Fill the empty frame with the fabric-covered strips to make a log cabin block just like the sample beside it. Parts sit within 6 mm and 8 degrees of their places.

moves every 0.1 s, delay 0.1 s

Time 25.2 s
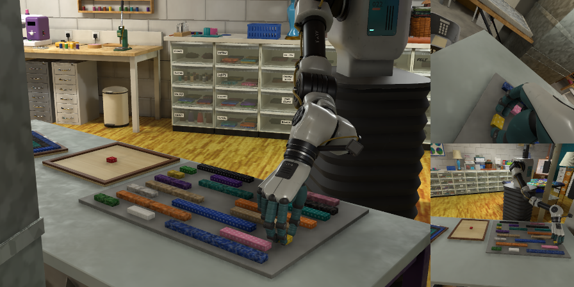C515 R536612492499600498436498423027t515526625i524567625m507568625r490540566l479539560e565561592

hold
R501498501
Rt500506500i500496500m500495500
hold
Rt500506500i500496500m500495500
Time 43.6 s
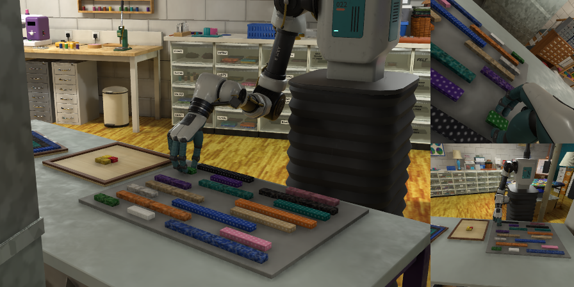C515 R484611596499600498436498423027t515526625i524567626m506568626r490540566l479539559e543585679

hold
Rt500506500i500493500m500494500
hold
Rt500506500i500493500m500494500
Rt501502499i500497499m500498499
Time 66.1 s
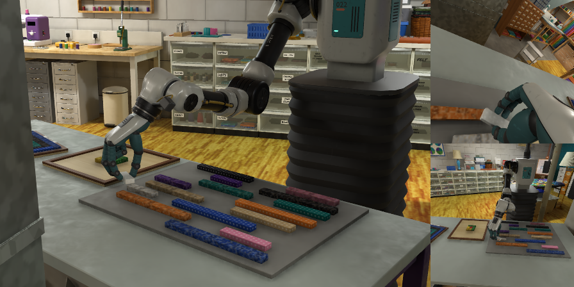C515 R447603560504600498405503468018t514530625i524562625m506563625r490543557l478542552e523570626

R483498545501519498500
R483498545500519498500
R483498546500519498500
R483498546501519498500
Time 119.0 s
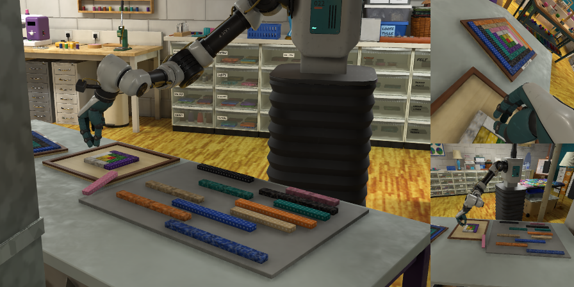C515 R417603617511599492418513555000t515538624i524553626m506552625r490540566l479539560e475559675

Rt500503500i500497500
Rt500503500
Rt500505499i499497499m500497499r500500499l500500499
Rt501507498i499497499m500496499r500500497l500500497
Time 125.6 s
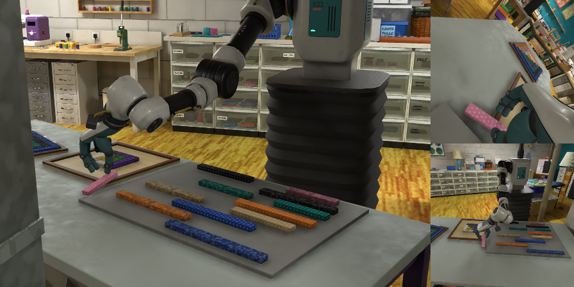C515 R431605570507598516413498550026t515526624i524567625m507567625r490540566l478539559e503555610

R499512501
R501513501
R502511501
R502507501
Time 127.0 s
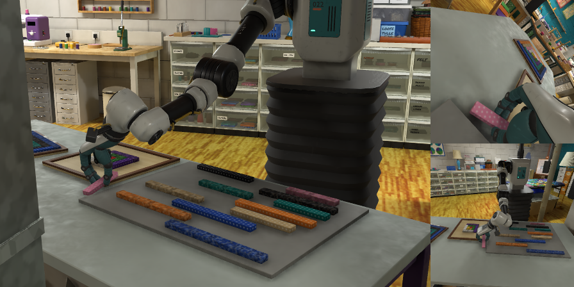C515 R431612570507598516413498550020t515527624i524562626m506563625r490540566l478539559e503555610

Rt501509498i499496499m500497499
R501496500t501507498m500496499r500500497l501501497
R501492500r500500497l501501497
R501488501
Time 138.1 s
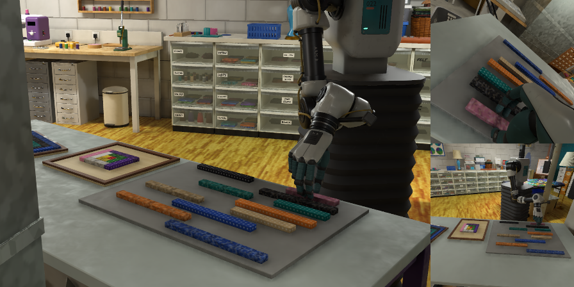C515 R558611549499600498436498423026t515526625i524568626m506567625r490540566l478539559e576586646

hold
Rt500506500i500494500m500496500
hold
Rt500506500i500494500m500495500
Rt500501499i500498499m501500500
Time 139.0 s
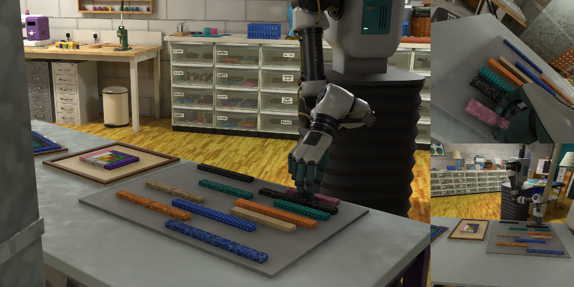C515 R558611549499600498436498423018t515530624i524563625m507564625r490540565l479539559e576586646

R501488500r500500497l500500498
R501485500r500500497l500500498
R499485499500498500500t501507498r500500497l500500498
R494487495501496500500r500501498l500501498
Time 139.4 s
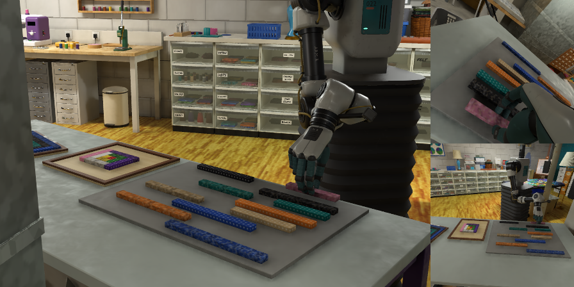C515 R558607549499600498436498423018t515530624i524563626m507564625r491540561l479539555e576585644

R486489489502493499500
R479491482503489499500
R473494477504485499500r499501499l500501499
R469496474504483498500
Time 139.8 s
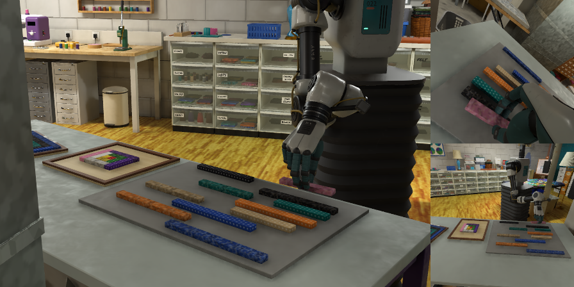C515 R551604543500600502446501416018t515530624i524563626m507564625r491541559l479540553e564583637

R466497473504482498500
R466498473505482498500r500501499l500500499
R469498474504483498500
R473499477503485498500
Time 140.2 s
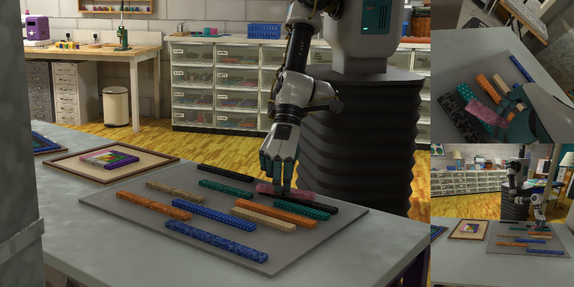C515 R537603532501600510470510405018t515530624i524563626m507564625r490542558l478541552e548574626

R479500483502488498500
R485500488501491499500
R492499494501495500500
R497498498500498500500
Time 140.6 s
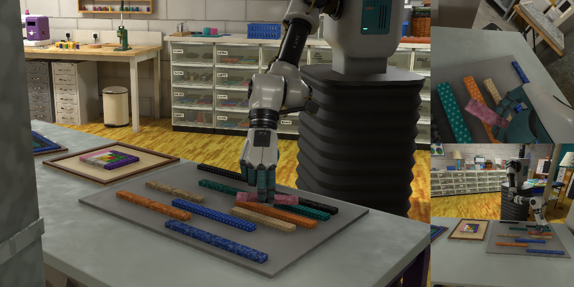C515 R529604525502599513485513402018t515530624i524563626m507564625r490542558l478541552e544569620

hold
hold
hold
B500498497
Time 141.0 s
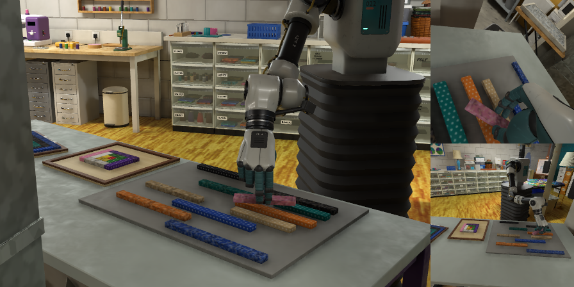C515 R528604524502599513487513402018t515530624i524563626m507564625r490542558l478541552e543568619

B499492487
B497484473
B496476459
B494469448
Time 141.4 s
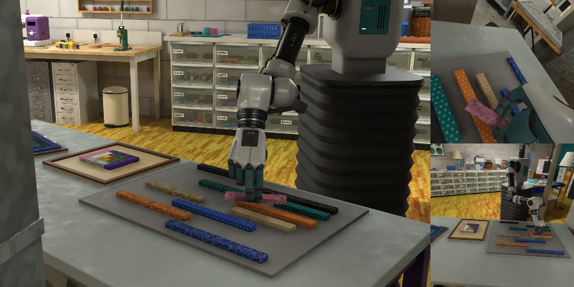C515 R517604529502599513481513403018t515530624i524563626m507564625r490542558l478541552e533568625

B493463438
B492459430
B491456424
B490455423
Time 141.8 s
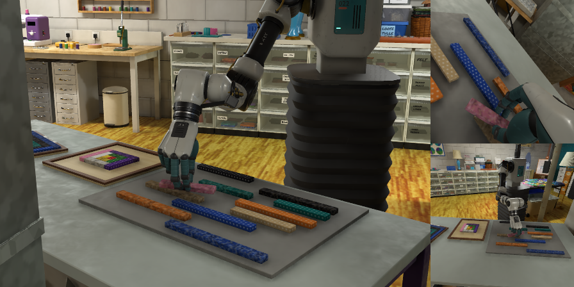C515 R474604552505599512463513408018t515530624i524563626m507564625r490542558l478541552e508568644

B491456424
B491458427
B492461433
B494467445
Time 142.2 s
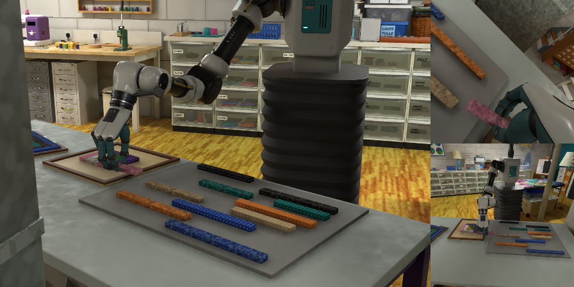C515 R432604588508599511444513418018t515530624i524563626m507564625r490542558l478541552e486568669

B496474456
B497482468
B498490483
hold
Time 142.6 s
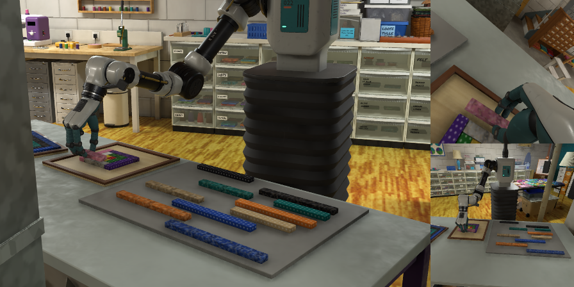C515 R413604611509599510435513425018t515530624i524563626m507564625r490542558l478541552e478568682

hold
hold
hold
hold
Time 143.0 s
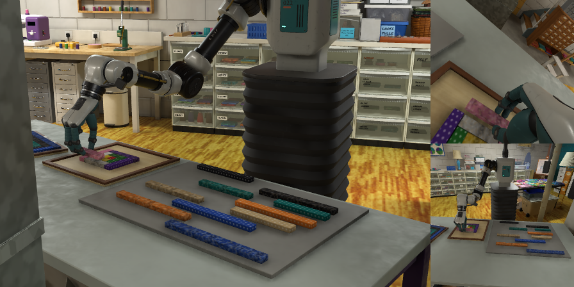C515 R413604611509599510435513425018t515530624i524563626m507564625r490542558l478541552e477568682

hold
hold
hold
hold
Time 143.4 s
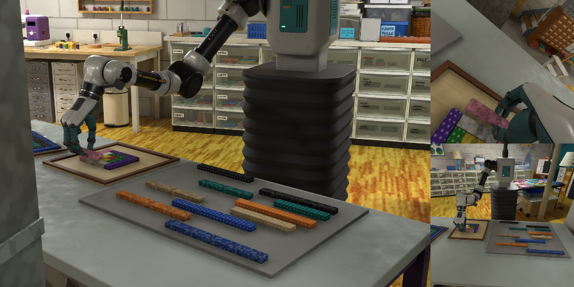C515 R412604611509599510435513425018t515530624i524563626m507564625r490542558l478541552e477568682

R505503493
R507509488500499499500
R506512489503499496500
R503512495505500495500
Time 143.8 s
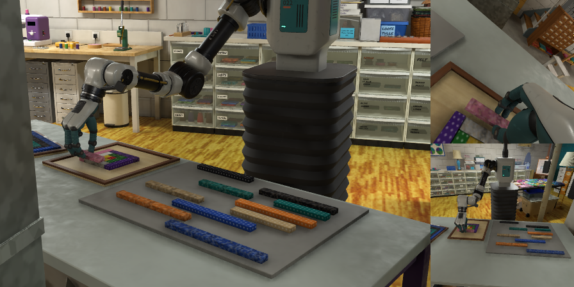C515 R414607608510599511436515425018t515530624i524563626m507564625r490542558l478541552e479567678

R502508500505500495500
R504505504504500497500
R504500504
R504500504
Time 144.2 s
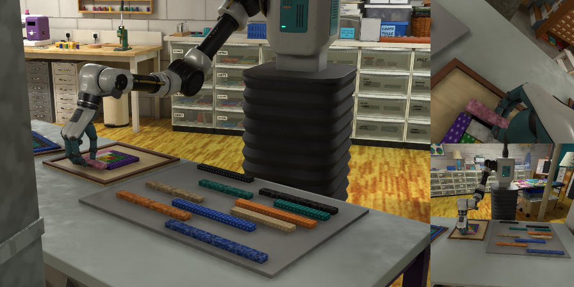C515 R415611608516597517437524426018t515530624i524563626m507564625r490542558l478541552e479565675

R502499502500500500500
R501499500
R500498499
hold
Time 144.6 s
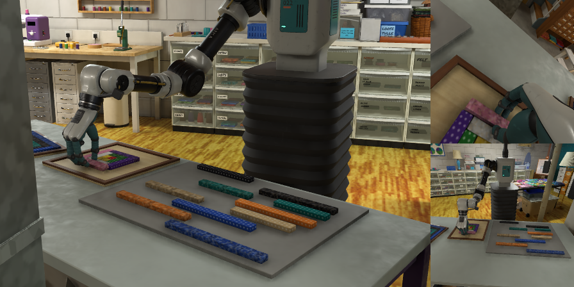C515 R415611609516597517437524426018t515530624i524563626m507564625r490542558l478541552e479565675

hold
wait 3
R502498501
hold
hold
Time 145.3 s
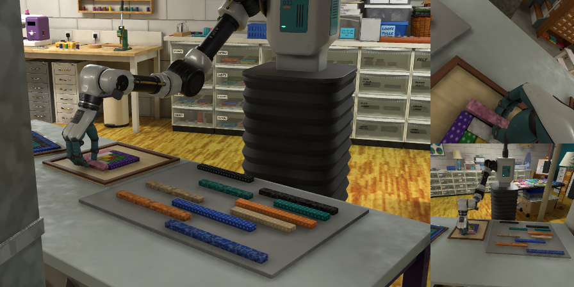C515 R415611609516597517437524426018t515530624i524563626m507564625r490542558l478541552e479566675

R501497501
hold
R501498501t500505499i500496499m499498500
Rt500502500i500499500m500499500
Rt500499500i500501500m500501500
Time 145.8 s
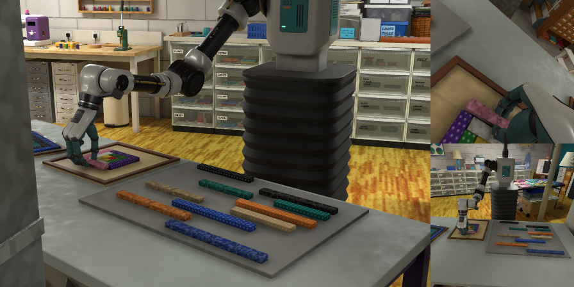C515 R415611609516597517437524426018t515530624i524563626m506564625r490542558l478541552e479566675

Rt500497500i500504500m500503500
hold
Rm500502500
Rr500498503l500499503
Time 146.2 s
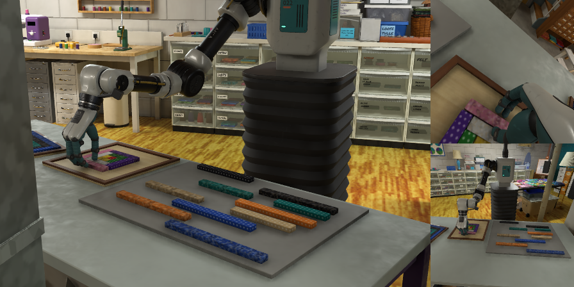C515 R415611609516597517437524426024t514528624i524566626m506566625r490542558l478541552e479566675

Rr500497504
R502497500r500499506
R502492500t501499500l500500502
R502486499r500501503
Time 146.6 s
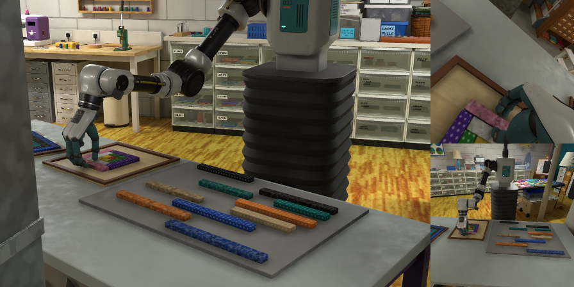C515 R415611609516597517437524426025t514527624i524567626m506567625r490540563l478540555e479566675

R507483495499502501500r500500502l501500502
R514483489498504502500r500500502
R524487479498507504500l500500502
R531488471497510505500l500500502
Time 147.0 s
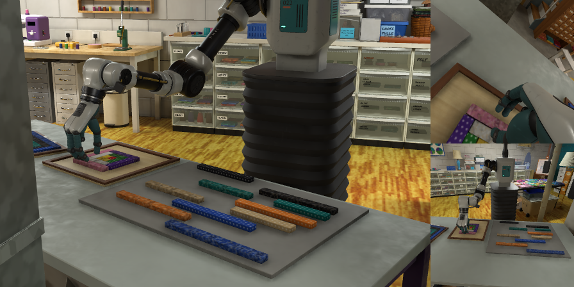C515 R418605606515598515433521428026t515526624i524567626m506567625r490540565l479540557e482567673

R538492464496512506500
R540495461495514507500
R543498459495514508500l501499501
R542499460495514508500
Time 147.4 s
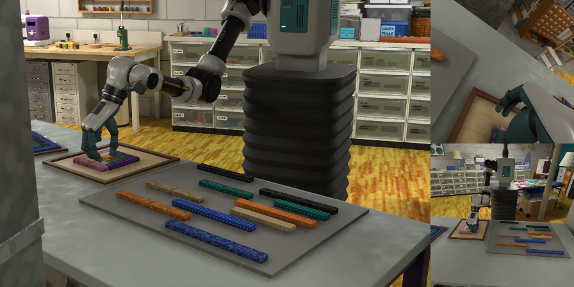C515 R434603590508599507420510441026t515526624i524567626m506567625r490540566l478540559e499570662

R538500465496512506500
R532500471497510505500
R524501478497508504500
R516501485498505503500
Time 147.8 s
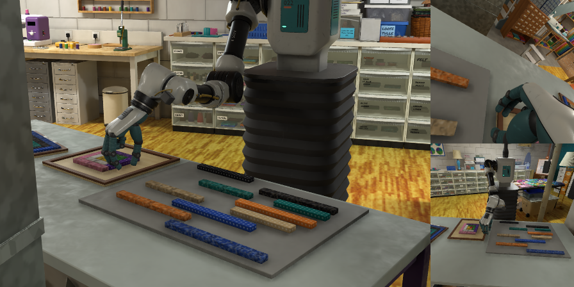C515 R448604575500600501411500455026t515526624i524567626m506567625r490540566l479539560e512568654

R508500493499502502500
hold
hold
hold
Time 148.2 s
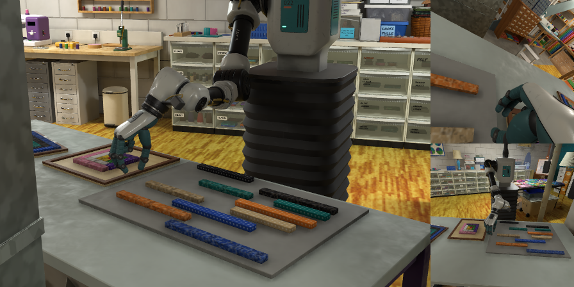C515 R451604572498600499409498458026t515526624i524567626m506567625r490540566l479539560e514567652

B500502504
B499509515
B498518530
B496528546
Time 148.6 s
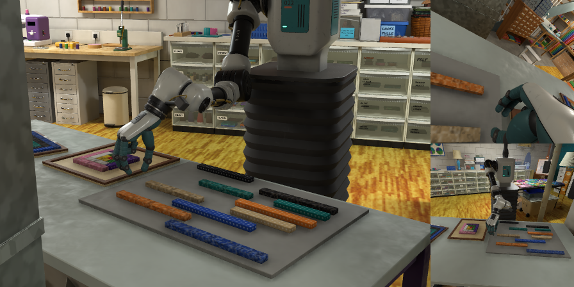C515 R458604567498600499411498454026t515526624i524567626m506567625r490540566l479539560e519567649

B495535559
B494541568
B493543572
B493543573
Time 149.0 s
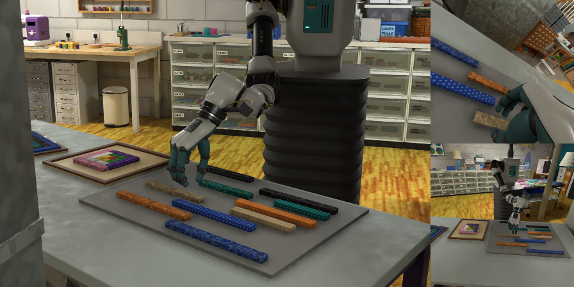C515 R500604544498600499422498438026t515526624i524567626m506567625r490540566l479539560e544567636

B494540569
B495535560
B495529550
B497520535
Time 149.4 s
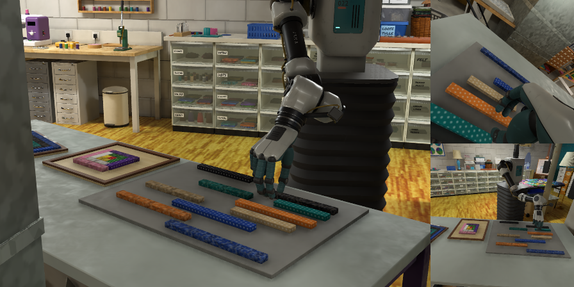C515 R542604530498600499434498425026t515526624i524567626m506567625r490540566l479539560e568567629

B499511518
hold
hold
hold
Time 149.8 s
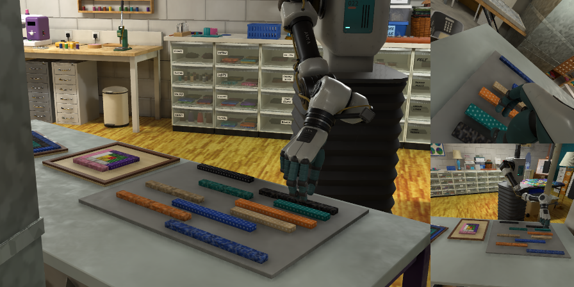C515 R550604528498600498436498423026t515526624i524567626m506567625r490540566l479539560e573567628

hold
hold
R503498501
R499503502
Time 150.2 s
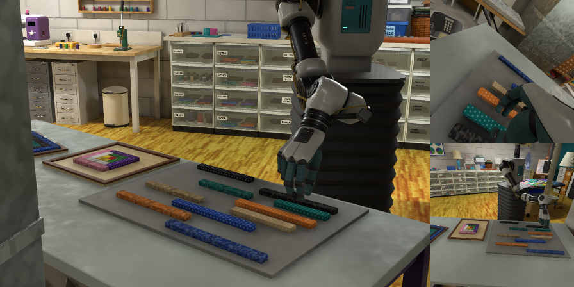C515 R549604528498600498436498423026t515526624i524567626m506567625r490540566l479539560e573567628

R497509502
R498513502
R500512501
R501510501500501500500
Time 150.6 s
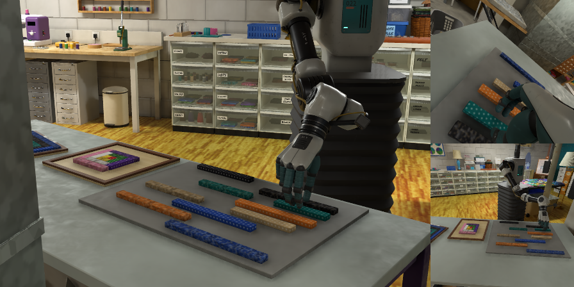C515 R548609529499600498436498423026t515526624i524567626m506567625r490540566l479539560e572568628

R502506501
R502502501
hold
hold
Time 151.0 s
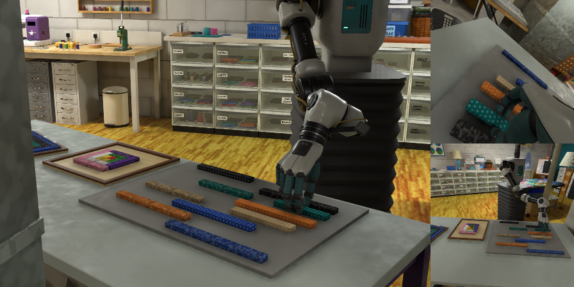C515 R549611529499600498436498423026t515526624i524567626m506567625r490540566l479539560e572568628

hold
Rt500505500i500494500m500495500
hold
Rt500505500i500494500m500495500
Rt500501500i500498500m500499500
Rt500505499i499496499m500498499r500500499l500500499
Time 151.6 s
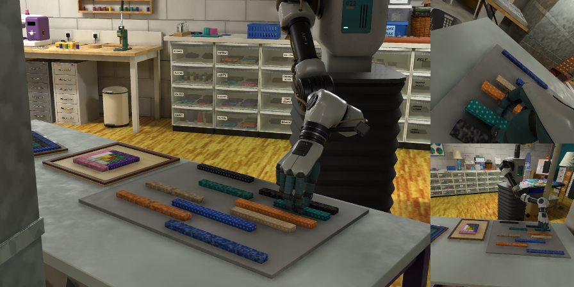C515 R549611529499600498436498423019t515529625i524563626m506563626r490540566l479539560e572568628

Rt500508497i499495498m500497498r500500497l500500497
R501496501
R500493501t501509498i499495499m500496499r500500497l501500497
R501488501i499495499r500500497l501501498
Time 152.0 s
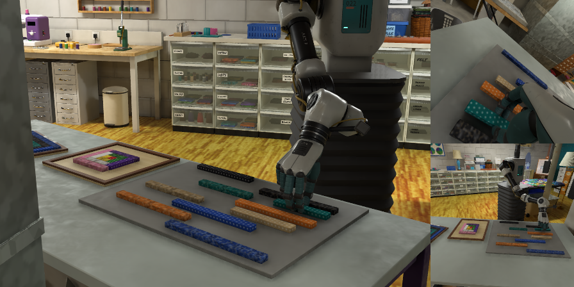C515 R549611529499600499436498423018t515529624i524562626m507563625r490540563l479539557e572568628

R501484501l501501498
R498484503500501500500r500500497l500500498
R491487508500504501500
R481490515500508501500r500501498l500501498
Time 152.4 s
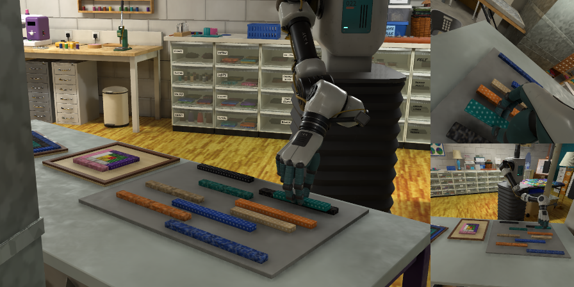C515 R547605530498600498434498425018t515529624i524562626m507563625r490540560l479540554e571568629

R472492522500512501500
R464493527500515502500
R459495532500518503500r500501499l500501499
R457497534500519502500
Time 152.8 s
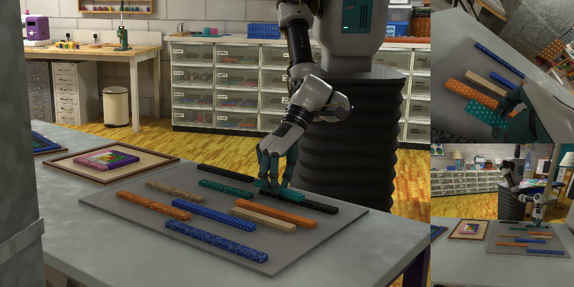C515 R532603540496600499420496440018t515529624i524562626m507563625r490541558l479541553e565573634

R456498534500519502500
R456498534500519503500
R457498534500519503500
R456498534500520502500
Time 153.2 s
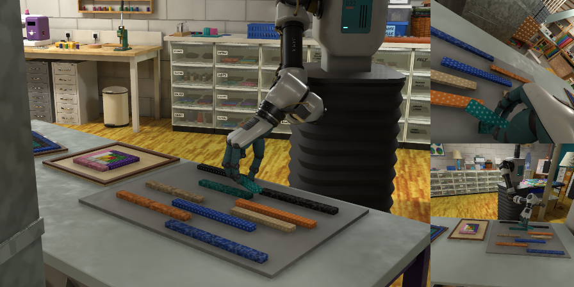C515 R513603554492600500407493465018t515529624i524562626m507563625r490542558l479542552e554577640

R456498533500520502500
R456498534501519503500
R457498533501519503500
R456498534500519502500
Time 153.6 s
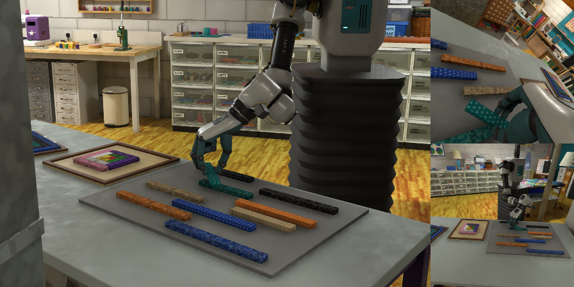C515 R494603568489599502401490492018t515529624i524562626m507563625r490542558l479542552e541577645

R455498534500519502500
R455498534500519502500
R456498533500520503500
R457498534500519503500t502508498r499501499
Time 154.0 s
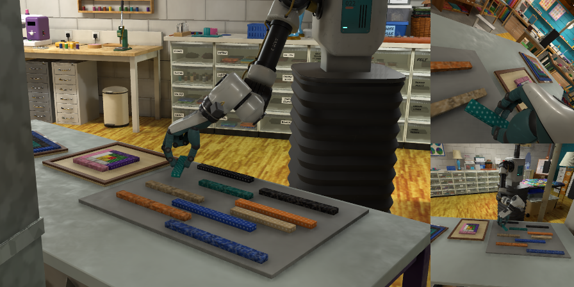C515 R475603582488599505403487520018t515529624i524562626m507563625r490542558l479542552e527575651

R456498534500519502500
R456499534501519502500
R456499533500520502500
R459501531500518503500
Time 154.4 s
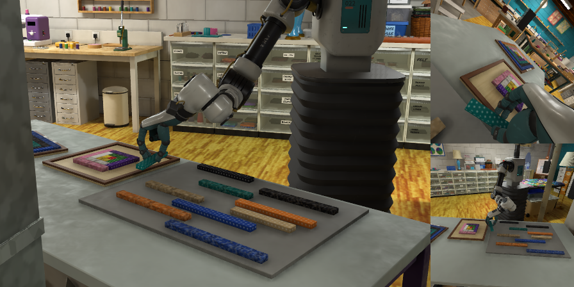C515 R456603596487599509413484546018t516529625i524562626m507562625r490542557l478542552e514569655

R464503528500516502500
R472505523500513502500
R480505516500509501500
R489504509500505501500
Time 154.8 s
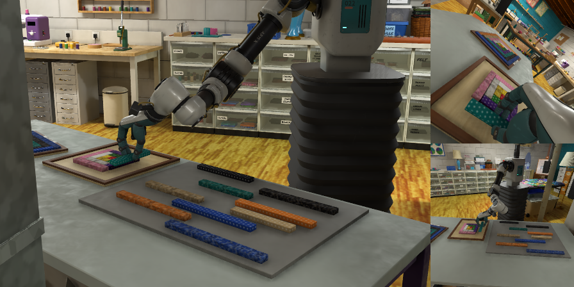C515 R444606605486598511423483561018t516529625i524562626m507562625r490542557l478542552e509565656

hold
R501499501
hold
hold
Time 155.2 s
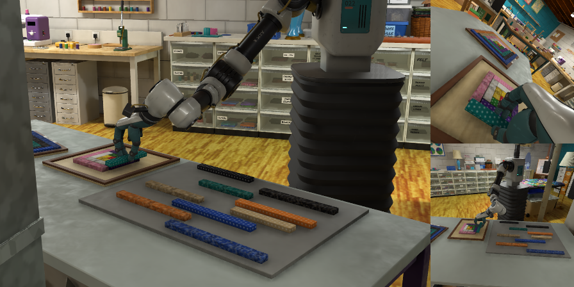C515 R442607606486598511425482563018t516529625i524562626m507562625r490542557l478542552e508564656

R500504500503501503500
R500509500506501506500
R500509501505500506500
R499505503503500505500
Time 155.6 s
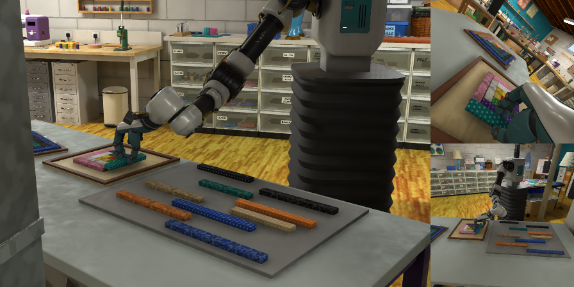C515 R441610606481597517426474563018t516529625i524562626m507562625r490542557l478542552e512565652

R498501504
R499500503
hold
hold
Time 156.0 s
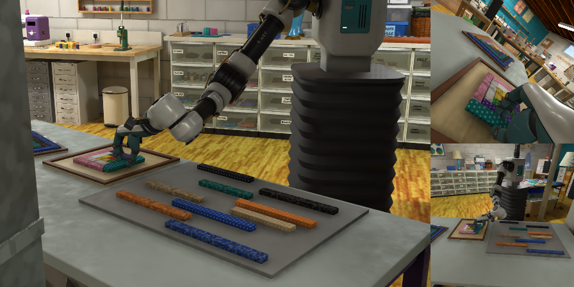C515 R440611607479596518427472562018t516529625i524562626m507562625r490542557l478542552e512566652

R501498500
hold
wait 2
Rt500504499i500498499m500498499
Rt500499500i500499500m500499500
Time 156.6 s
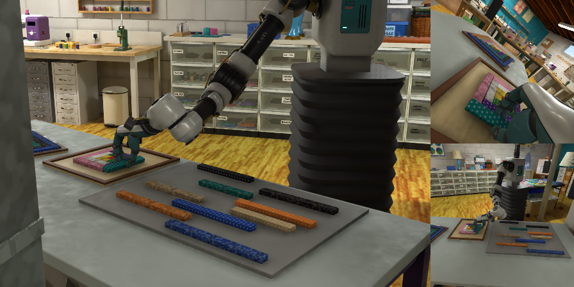C515 R440611607479596518427472562018t516529625i524562626m507562625r490542557l478542552e512565652

Rt500498500i500502500m500502500
Rt500496500i500505500m500505500
hold
Rt500499500i500505500r500499502l500499501
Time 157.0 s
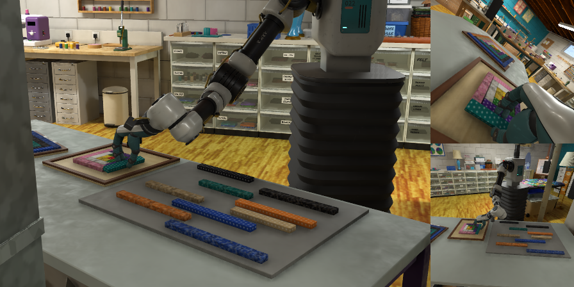C515 R440611607479596518427472562025t515526625i524565626m507565625r490542557l478542552e512565652

Rt500501500i500502500l500500503
Rr501497504l500498505
R501495501r500499505l500499503
R502489501
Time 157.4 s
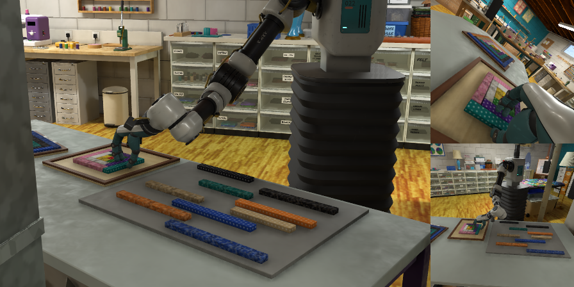C515 R440611607479596518427472562027t515526625i524568626m507567625r490541560l478541555e512565652

R504484499500498500500r500501503l500500502
R507483497501496499500r500500502
R512485493501492498500r500500502
R519488489500488498500l501500501
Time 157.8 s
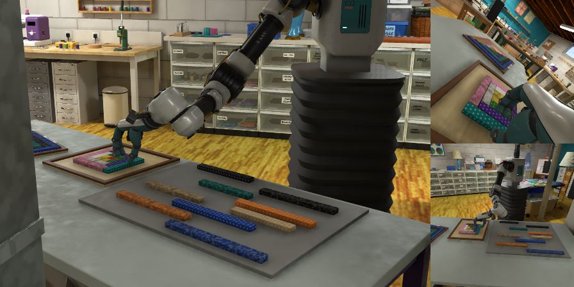C515 R441606606479596518425472560027t515526625i524568626m507567625r490541564l478540558e511565654

R525491485500485498500r500500501
R528494483500483497500
R529496481500481496500l500499501
R529498481500480496500
